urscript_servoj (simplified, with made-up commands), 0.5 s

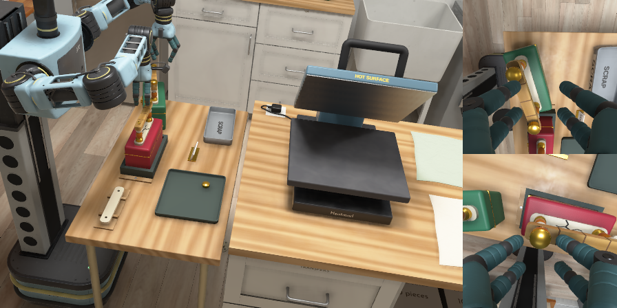R joints 108 16 -89 109 -71 90 -10, 339 22 216, 0 0 -100, 23 -97 0, 36, tips 19 -26 131, 19 26 131, -19 26 131, -19 -26 131. L joints 111 74 -86 126 -70 106 55, 353 270 254, 0 0 -100, 100 0 0, 44, tips 19 30 131, 19 -30 131, -19 -30 131, -19 30 131. Torso joints 653. Base. Camera 736 -1334 1090, -4 79 -61, 99 12 9
right: servoj([1.8913, 0.2776, -1.5504, 1.9029, -1.2470, 1.5734, -0.1762])
right: rq_move(172)
right: set_thumb([0.019, -0.026, 0.131])
right: set_index([0.019, 0.026, 0.131])
right: set_middle([-0.019, 0.026, 0.131])
right: set_ring([-0.019, -0.026, 0.131])
left: servoj([1.9452, 1.2941, -1.4936, 2.2073, -1.2186, 1.8534, 0.9664])
left: rq_move(155)
left: set_thumb([0.019, 0.030, 0.131])
left: set_index([0.019, -0.030, 0.131])
left: set_middle([-0.019, -0.030, 0.131])
left: set_ring([-0.019, 0.030, 0.131])
set_torso([0.653])
set_base([0.000, 0.000, 0.0000])

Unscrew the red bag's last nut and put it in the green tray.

right: servoj([2.0038, 0.1995, -1.6550, 1.8142, -1.1610, 1.4796, 0.9987])
right: set_index([0.019, 0.027, 0.131])
right: set_ring([-0.019, -0.026, 0.130])
left: set_ring([-0.019, 0.031, 0.131])
set_base([0.000, 0.000, 0.0001])
